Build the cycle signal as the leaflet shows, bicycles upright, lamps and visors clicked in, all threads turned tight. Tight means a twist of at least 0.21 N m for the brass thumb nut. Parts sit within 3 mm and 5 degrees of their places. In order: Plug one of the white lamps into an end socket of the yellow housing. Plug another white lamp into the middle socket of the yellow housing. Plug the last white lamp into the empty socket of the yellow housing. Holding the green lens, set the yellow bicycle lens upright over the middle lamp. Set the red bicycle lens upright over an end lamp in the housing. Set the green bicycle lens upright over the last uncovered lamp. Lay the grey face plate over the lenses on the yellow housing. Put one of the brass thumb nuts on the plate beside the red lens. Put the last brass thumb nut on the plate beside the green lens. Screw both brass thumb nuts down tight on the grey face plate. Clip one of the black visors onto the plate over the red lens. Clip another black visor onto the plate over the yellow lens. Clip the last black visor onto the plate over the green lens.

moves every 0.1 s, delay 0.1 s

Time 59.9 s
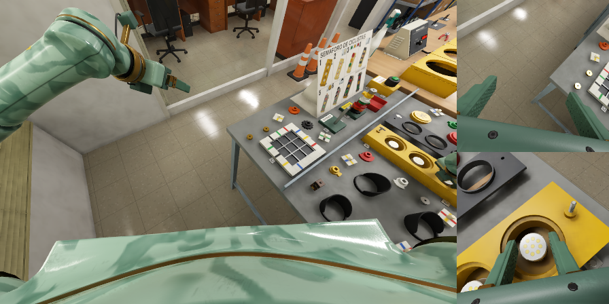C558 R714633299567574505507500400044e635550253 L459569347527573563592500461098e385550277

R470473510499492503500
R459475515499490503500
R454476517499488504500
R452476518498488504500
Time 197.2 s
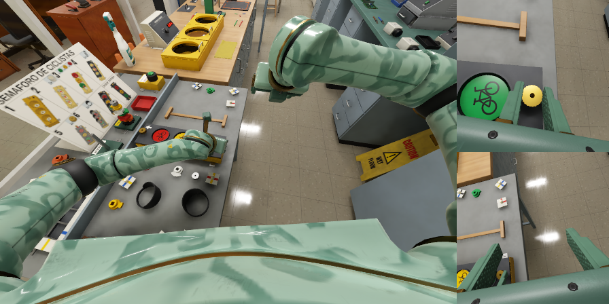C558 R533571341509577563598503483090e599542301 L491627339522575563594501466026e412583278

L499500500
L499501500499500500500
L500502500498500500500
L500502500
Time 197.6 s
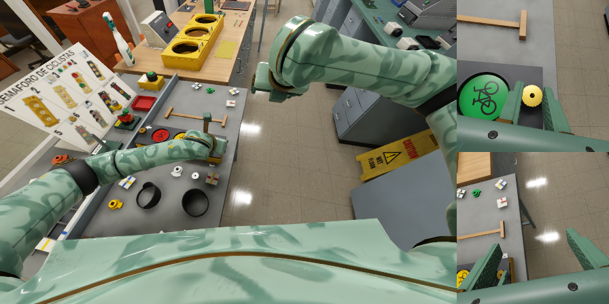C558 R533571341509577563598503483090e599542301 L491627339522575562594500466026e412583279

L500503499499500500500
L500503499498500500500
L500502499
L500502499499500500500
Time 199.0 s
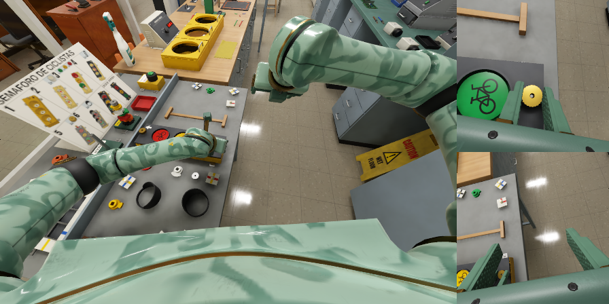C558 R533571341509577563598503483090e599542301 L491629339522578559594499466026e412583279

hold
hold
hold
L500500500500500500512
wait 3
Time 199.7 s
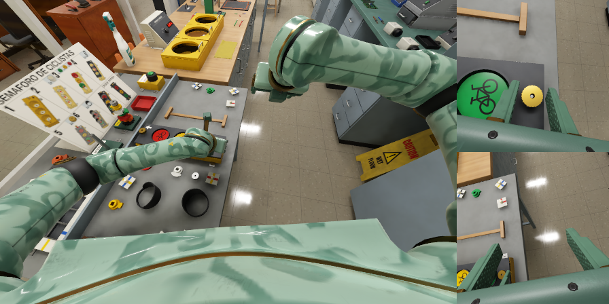C558 R533571341509577563598503483090e599542301 L491629339522578559594499466038e412583279

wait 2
L499487500500499499500
L496477500498495497504
L488479501492483489500
L479489503487470480500
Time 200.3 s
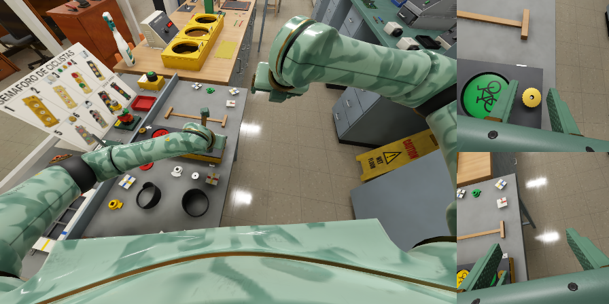C558 R533571341509577563598503483090e599542301 L489622339522579558597490477042e410581279

L473497505484462476500
L471500505483458475500
L471500505483456475500
R499501499499499499460 L471500505484455476500
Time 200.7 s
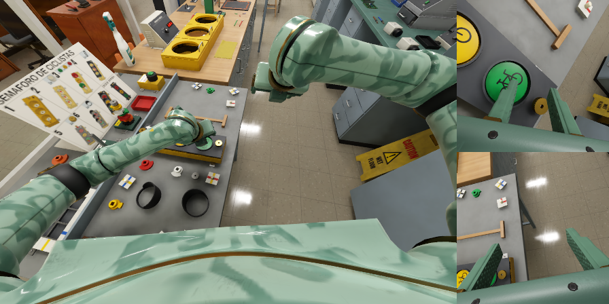C558 R533571341509577563598503483090e599542301 L477622341519584550582458539042e406584274

R493509498496494496460 L470500505484454478500
R484519498492487492466 L470500505484454479500
R476529497487480488500 L470500505484453480500
R470536495484474485500 L470500505485453481500
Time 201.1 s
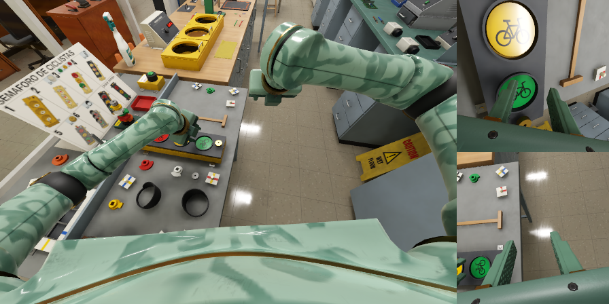C558 R527578341507583555600491500042e593546303 L464622343516589542522455587042e404586271

R467540495483470485500 L470500505486452482500e499503495
R466540494483469487500 L471500504486451483500
R466540494483468489500 L471500504486451484500
R466540495483467491500e467531499 L470500505487451485500
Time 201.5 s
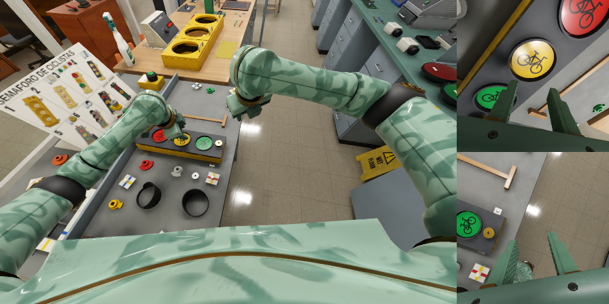C558 R513596339505594535585478547042e580556305 L452622345513594533449477583042e403586270

R466540495484466493500 L470499505488450487500
R466540494484465495500 L471499505488449488500
R468538494485466497500 L471499505488449489500
R470535495487469499500 L471499505489449490500
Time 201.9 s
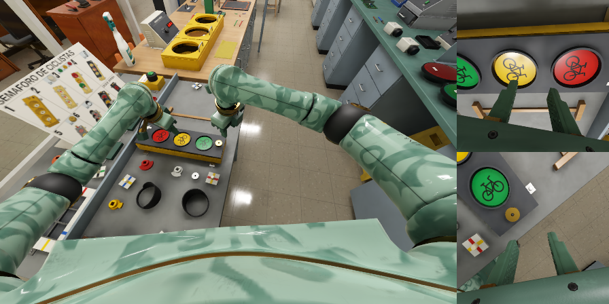C558 R499613336502599512550489586042e564567304 L439622347509597524404502528042e402584271

R476527496490475500500 L471499504489448491500
R483519497493482501500 L470499504490448492500
R492509499496491501500 L470499505490448494500e500493507
R498503500499497501500 L471499505491448495500e502493508
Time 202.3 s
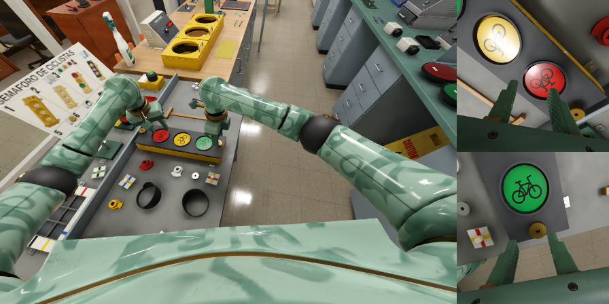C558 R492622335500600500525500597042e555571301 L426622349506599515412512453042e401581273

L471499505491447497500
L470499504492447498500
L471499504493449499500
L473499504494452500500
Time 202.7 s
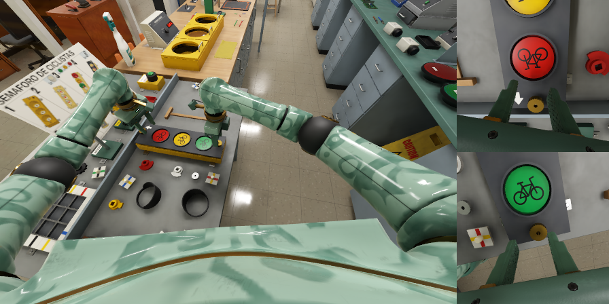C558 R492622335500600500524500597042e555571301 L414622351502600505470506405042e401577277

L479499503495462501500
L486499502496473501500
R500499499 L493499501498486501500
L497499500500495500500
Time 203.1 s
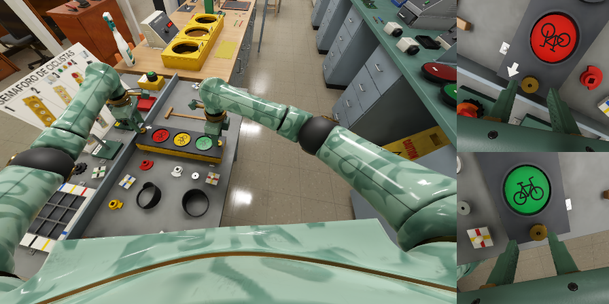C558 R491622335500600500524500597042e555571301 L407622352500600500512500401042e402573280

hold
hold
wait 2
L501500499
hold
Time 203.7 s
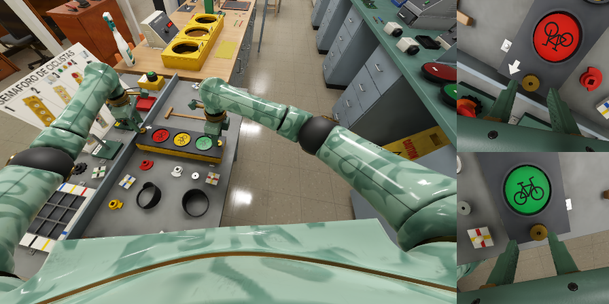C558 R491622335500600500524500597042e555571301 L407622352501600500512500401042e402574280

hold
L500499500
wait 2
R502510504500500499500 L499508501500500501497
R503519507 L497516502501500502500
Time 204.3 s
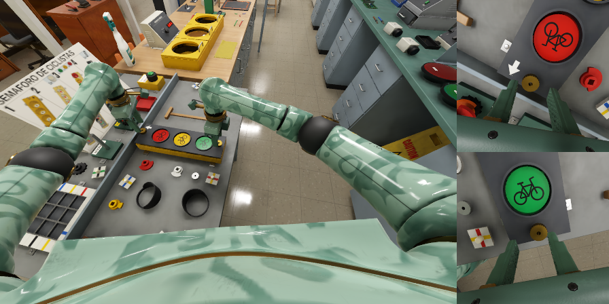C558 R492623336500600500524500597042e555572301 L407623352500600500512500401039e402574280

R502522505 L497519502
R501518502 L499516500
R501510500 L500510499
hold
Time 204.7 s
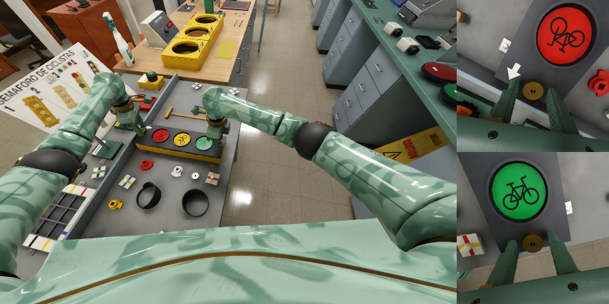C558 R492631337501600500524500597042e553575299 L406630353499600501512501401039e404576280

R500500500
hold
hold
R500499499500500500460 L500499500500500500461
R500499499500500500460
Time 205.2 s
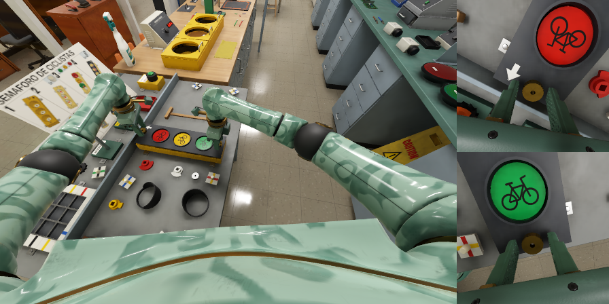C558 R492631337501600500524500597027e553575299 L406630353499600501512501401039e404575280

R500500500501500500473
hold
R500500500500503500500 L500499500500502500500
R500500500500515500500 L500499500500514500500
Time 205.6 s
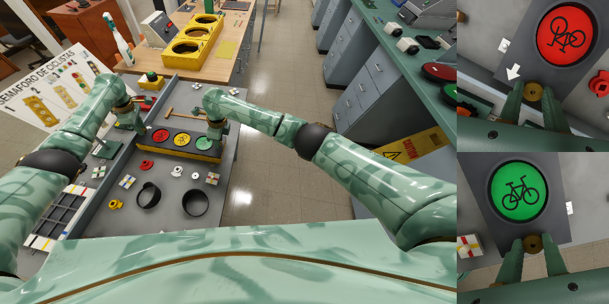C558 R492631337501600500526500597027e553575299 L406630353499600501511501401026e404575280

R500500500500529500500 L500499500500530500500
R500500500500544500500 L501500500500545500500
R500500499500555500500 L501500500500555501500
R500500499499559500500 L500500500499559501500
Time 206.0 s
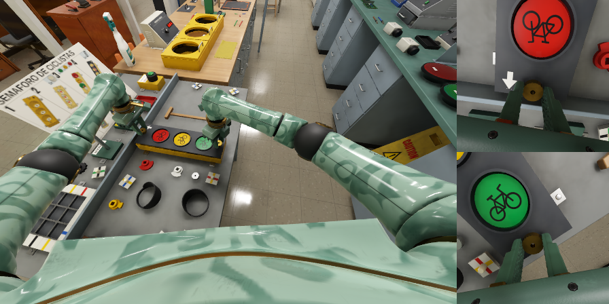C558 R492631337501600501575499566027e553575299 L406630353499600501454501411026e403575280

R500500499499560501500 L500500500499560501500
R500500499500560501500 L500500500499560501500
R500500499499560501500 L500500500499560501500
R500500499499560501500 L500500500500560501500
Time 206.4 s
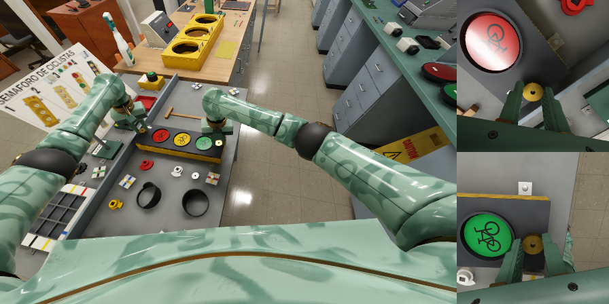C558 R492631337501600501599499485027e554575299 L406630353500600501402500479026e403574280

R500500499499558501500 L500500500500558502500
R500500499500544501500 L501500500500544502500
R500500499500529501500 L501500500500529501500
R500500499500522500500 L501500500500522501500
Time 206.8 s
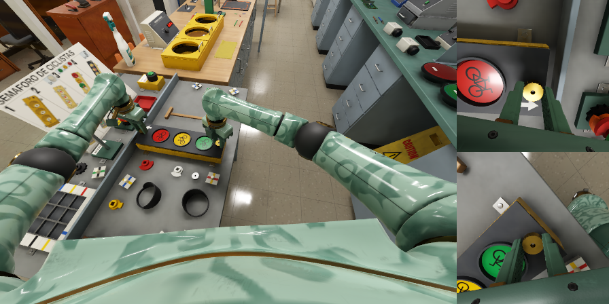C558 R493631337501600501569500428027e554574299 L406630353499600501409499542026e403574280

R500500499500520500500 L501500500500520501500
R500500500500520501500 L501500500500520500500
R500500500500523501500 L501500500500522500500
R500500500500536501500 L501500500500536500500
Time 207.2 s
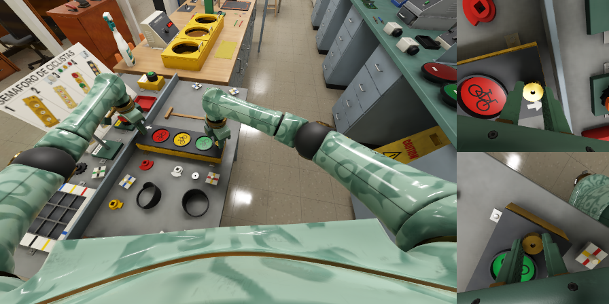C558 R493631337501600500543500410027e554574300 L406630353499600500427499568026e403574280

R500500499500550501500 L501500500500551500500
R500500500500558501500 L501500500500558501500
R500500500499557501500 L501500500500557501500
R500500500500544501500 L501500500500544500500
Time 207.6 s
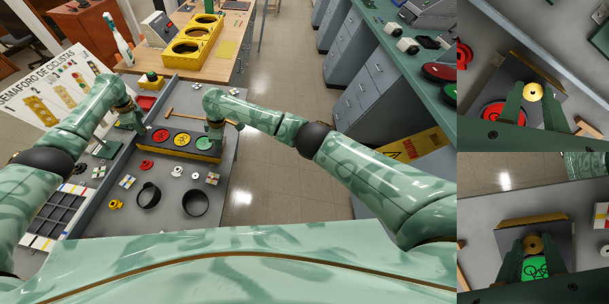C558 R493631337501600500468501405027e554574300 L406630353499600501496499600026e402573280

R500500500500530500500 L501500500500530500500
R500500500499522500500 L501500500500522500500
R500500500500520500500 L501500500500520500500
R500500500500520501500 L501500500500520500500
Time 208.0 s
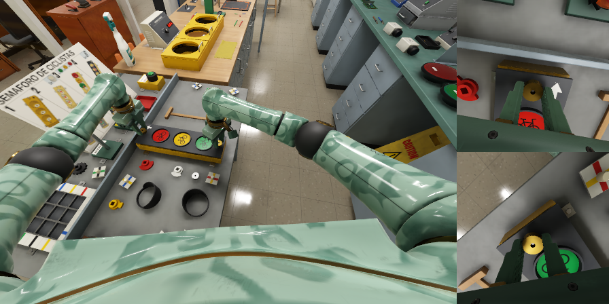C558 R493631337501600500435501424027e554574300 L406630353499600501533499594026e402573280

R500500500500522501500 L501500500500522500500
R500500500500536500500e499503499 L501500500500536501500
R500500500499551500500 L501500499499551501500
R500500500500558501500 L501500499499558501500
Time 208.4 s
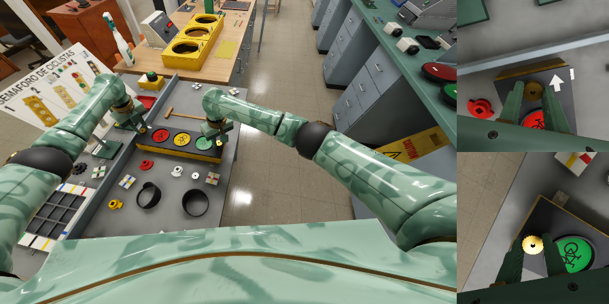C558 R493631337501600500406501466027e553574300 L406630353499600501576500565026e401573280

R500500500500560501500 L501500499499560501500
R500500500500560501500 L501500500499560501500
R500500500500559501500 L501500500499559501500
R500500500500551501500 L501500500500551501500
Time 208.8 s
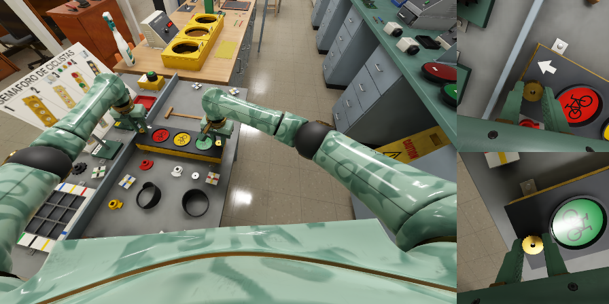C558 R492631337502600500413501550027e553574300 L406630353499600501599501485026e401573280

R500500500500539501500 L501500499500539501500
R500500500500522501500 L501500499500522501500
hold
L501500500500502500500
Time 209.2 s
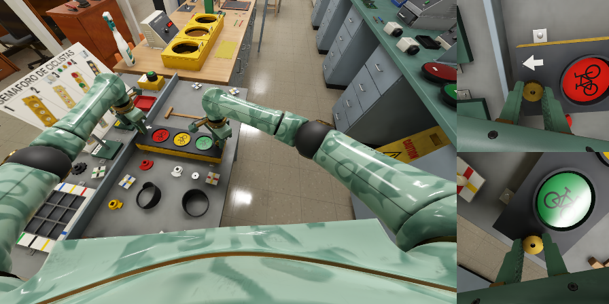C558 R492631337501600500437501578027e554574300 L406630353499600501587501450026e401573280

hold
hold
R500500500501486500511 L501500499500485500512
R500500500501470500500 L501500499500468500500
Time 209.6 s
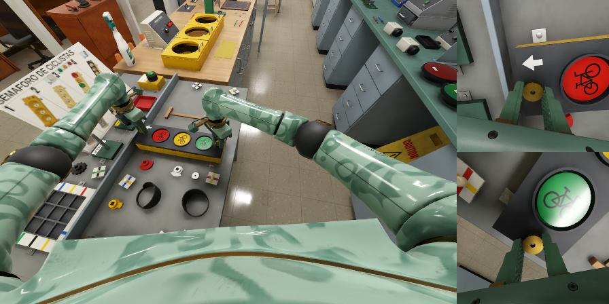C558 R492631337501600500432501573032e553574300 L406630353499600501590501456035e401573280

R500500500500456501500 L500499500501454500500
R500499499500447500500 L499499500501445500500
R500499499500442500500 L500499499501440499500
R500500499501441500500 L500500499500439499500
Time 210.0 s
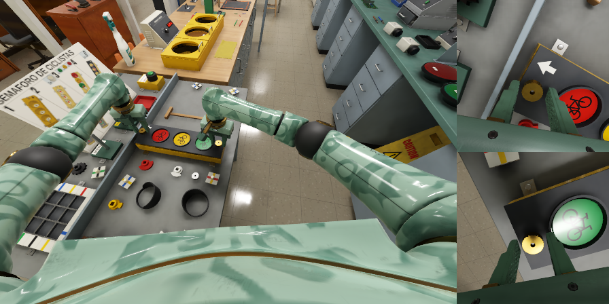C558 R492631337501600500400501509038e553574300 L406630353499600501596501530038e401573280

R501500500501442500500 L500500500500439499500
R501500500500442500500 L500499500500440500500
R500499500500441499500 L500499499500440500500
R500499499500441500500 L500499499501440500500
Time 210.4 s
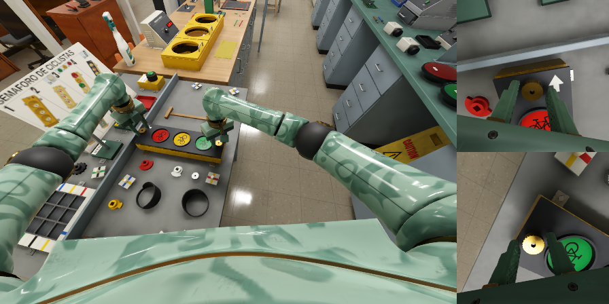C558 R492631337501600500428501431038e553574299 L406630353499600501538500593038e402573280

R500499499501441500500 L500500499501439500500
R500500500501442500500 L500499500500439499500
R500500500501442499500 L501499500500439499500
R500500500500441499500 L500499500501440499500
